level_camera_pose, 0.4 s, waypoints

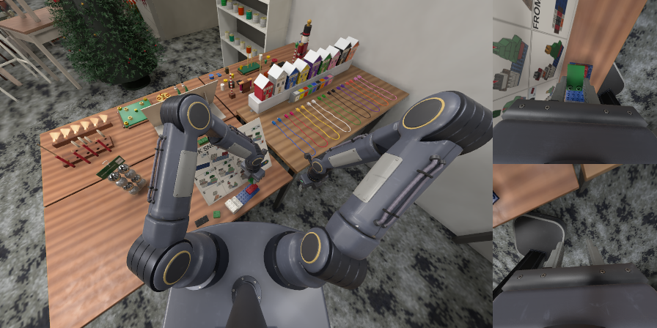R 282 723 316, 0 100 0, 95 1 32, 42. L 29 747 373, 0 100 1, 74 0 -68, 30. Base. Head 0 58. Camera 835, 0 85 53, 100 0 0
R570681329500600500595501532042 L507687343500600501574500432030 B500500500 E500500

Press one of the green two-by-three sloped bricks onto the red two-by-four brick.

L510692341500600500570500428000 E500499
